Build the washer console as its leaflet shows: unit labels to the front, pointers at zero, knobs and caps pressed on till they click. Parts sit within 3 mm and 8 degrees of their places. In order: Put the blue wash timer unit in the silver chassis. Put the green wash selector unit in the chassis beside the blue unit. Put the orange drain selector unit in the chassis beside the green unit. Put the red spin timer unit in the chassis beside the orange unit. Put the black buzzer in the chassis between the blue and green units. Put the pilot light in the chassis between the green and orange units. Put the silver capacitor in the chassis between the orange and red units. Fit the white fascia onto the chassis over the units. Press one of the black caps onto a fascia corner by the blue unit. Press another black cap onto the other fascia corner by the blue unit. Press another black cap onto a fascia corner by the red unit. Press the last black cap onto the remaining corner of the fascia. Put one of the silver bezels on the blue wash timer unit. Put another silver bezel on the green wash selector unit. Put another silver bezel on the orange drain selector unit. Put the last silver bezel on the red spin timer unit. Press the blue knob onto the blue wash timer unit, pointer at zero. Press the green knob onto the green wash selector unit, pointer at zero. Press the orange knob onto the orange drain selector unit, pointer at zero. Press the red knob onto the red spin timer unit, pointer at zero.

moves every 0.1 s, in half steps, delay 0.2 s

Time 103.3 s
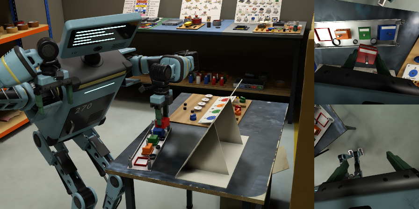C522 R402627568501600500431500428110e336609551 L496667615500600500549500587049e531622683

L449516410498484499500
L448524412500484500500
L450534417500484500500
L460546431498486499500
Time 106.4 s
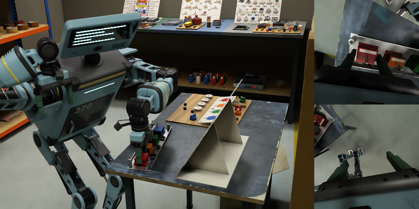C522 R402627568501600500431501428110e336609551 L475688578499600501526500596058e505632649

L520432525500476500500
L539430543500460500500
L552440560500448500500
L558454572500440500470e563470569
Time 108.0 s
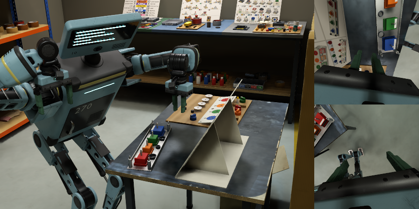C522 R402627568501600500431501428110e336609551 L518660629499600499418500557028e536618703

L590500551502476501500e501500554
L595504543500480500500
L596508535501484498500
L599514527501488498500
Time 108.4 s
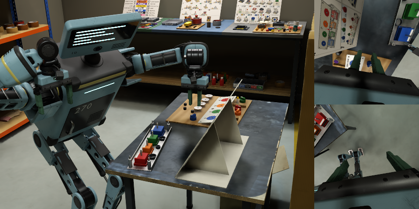C522 R402626568501600500431501428110e336609551 L537659642499600500408499538028e537619718

L601518517500490500500
L597528509
L589544502501498498500
L566560500
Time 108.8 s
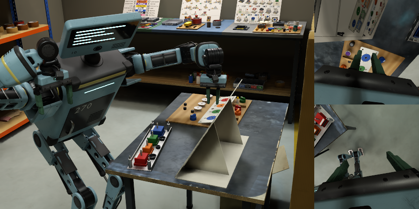C522 R402627568501600500431501428110e336609551 L558662648499600499404499529028e538622721

L531576497
L508572497
L501550498
L498526499
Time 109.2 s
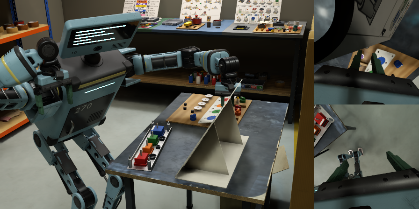C522 R402627568501600500431501428110e336609551 L572674648499600500404499527028e538627717

L498510499
L500502500
hold
hold
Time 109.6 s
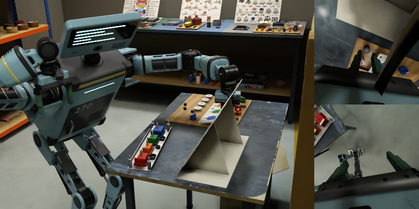C522 R402627568501600500431501428110e336609551 L572681648500600500404500528028e538630718

L501514498500498500500
L501528498
L500532500
L500526500500500500472
L500514500
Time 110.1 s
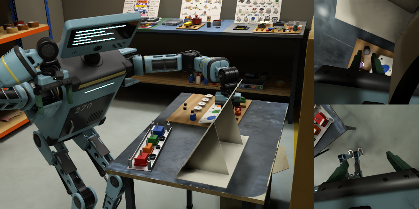C522 R402627568501600500431501428110e336609551 L572684648500600500404500527028e538631717

hold
hold
L500500500
L500484500e500486500
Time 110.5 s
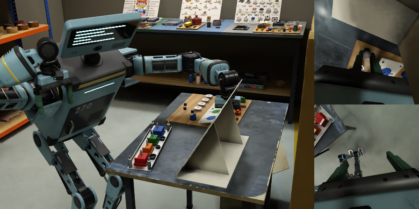C522 R402627568501600500431501428110e336609551 L572687648500600500404500527020e538632718

L497460501500502500500
L486432508500506500500
L470420516500514500500
L442436527500528500500
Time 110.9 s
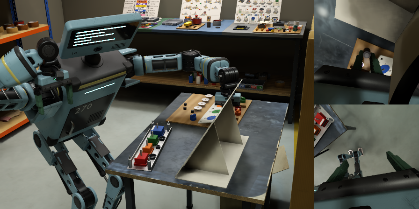C522 R402627568501600500431501428110e336609551 L572682648500600500404500528020e538630718

L415462532501542503500
L400482526501550503500
L392494512499556502500
L391506493499562502500e498496510
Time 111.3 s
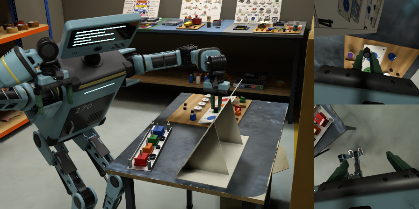C522 R402627568501600500431501428110e336609551 L557670654500600500413500550020e538626726

L393512476501564503500
L399516461502562501500
L404522448500560500500
L410524440499560502500
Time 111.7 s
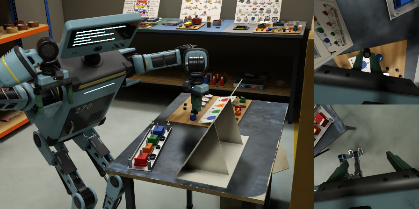C522 R402626568501600500431501428110e336609551 L535671652500600500444500583020e537625729

L413524437499558502500e502502422
L415526436499558502500e497502413
L420526435500556500500e492506409
L425528439500552500500e489510417
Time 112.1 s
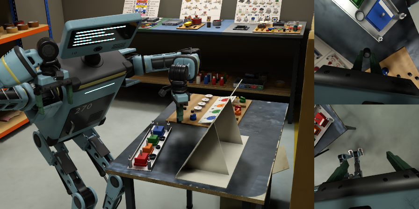C522 R402627568501600500431500428110e336609551 L515676639500600500486500599020e538626714

L434530449499544502500
L455526468497530501500
L476520484498516499500
L491510495
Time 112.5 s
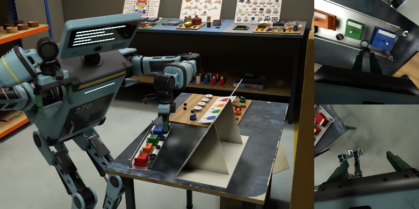C522 R402627568501600500431501428110e336609551 L500682627500600501522500598020e536628696

L499504497500502500500
L500500500
hold
L500500500
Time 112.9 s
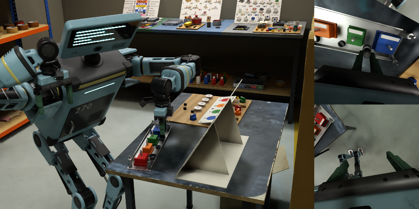C522 R402627568501600500431501428110e336609551 L498684625500600500527500596020e535630693

L500502500
L500506500
L500508500
L500508500
L500510500
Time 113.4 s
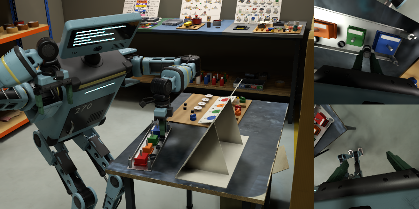C522 R402627568501600500431501428110e336609551 L498685625500600500527500596020e535630693

L500510500
L500510500
L500508500
L500506500
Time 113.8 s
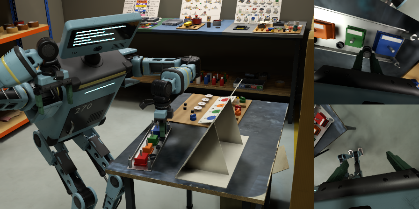C522 R402627568501600500431501428110e336609551 L498687625500600500527500596020e535631693

L500506500
hold
hold
hold
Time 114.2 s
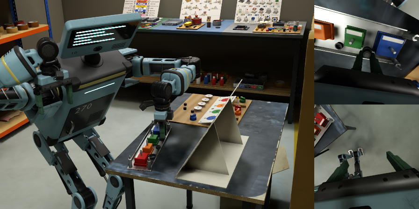C522 R402627568501600500431501428110e336609551 L498689625500600500527500596020e535632693

L500500500500500500510
L500500500500500500508
hold
hold
L501490503
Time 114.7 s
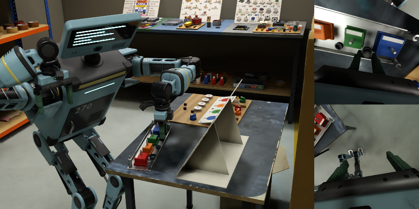C522 R402627568501600500431501428110e336609551 L498689625500600500527500596028e535632693

L505474504
L524468520500504500500
L553472546500508500500
L575482567500510500497
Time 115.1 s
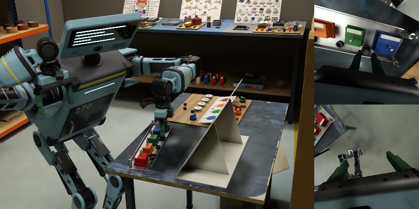C522 R402627568501600500431501428110e336609551 L499685626500600500527500596028e535631694

L582486572500512500500e512492599
L584488573502512501500e505492594
L582490570502512501500e499496592
L584494573500512500500
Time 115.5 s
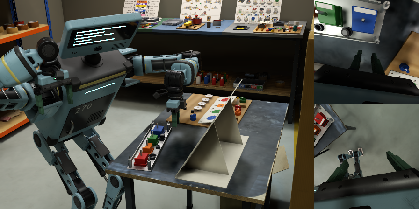C522 R402627568501600500431501428110e336609551 L515681640500600499535501594028e538629711

L584492571501512498500
L582494570501512498500
L582494570500514500500
L584494573502514501500
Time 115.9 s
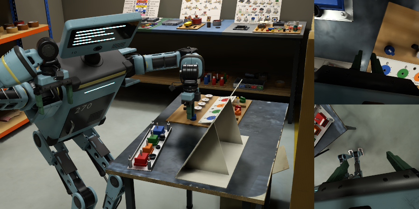C522 R402627568501600500431501428110e336609551 L533679656500600500543500590025e537629731

L584494573503512499500
L582494570501512498500
L582494570500512500500
L584496573500512500500
